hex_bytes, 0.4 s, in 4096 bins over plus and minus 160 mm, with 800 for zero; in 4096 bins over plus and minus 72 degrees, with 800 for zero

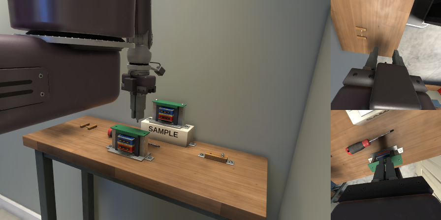R -71 200 652, 1 100 -1, 83 -2 -55, 8. L -331 175 729, -1 100 0, -42 -1 -91, 43. Base. Camera 323, 2 27 96, 100 -7 0

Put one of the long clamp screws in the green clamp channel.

6D95B486280180861BFFF7FB8018018008008008BC800800800
